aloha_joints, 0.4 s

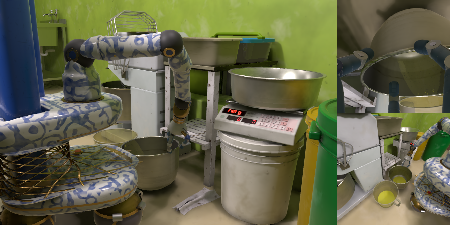R joints 54 78 39 103 -60 24 -121, 474 -68 249, 9 33 -94, -76 63 15, 70, tips 0 -41 147, 45 14 146, -35 21 146. Torso joints 136. Camera -413 -1027 769, 64 72 -26, 75 -66 1
[0.941, 1.364, 0.687, 1.791, -1.042, 0.420, -2.108, 0.49, 0.000, -0.041, 0.147, 0.045, 0.014, 0.146, -0.035, 0.021, 0.146, 0.136]

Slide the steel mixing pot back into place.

[0.553, 1.303, 0.363, 1.880, -0.959, -0.098, -1.615, 0.44, 0.000, -0.041, 0.146, 0.026, 0.024, 0.145, -0.035, 0.021, 0.146, 0.136]
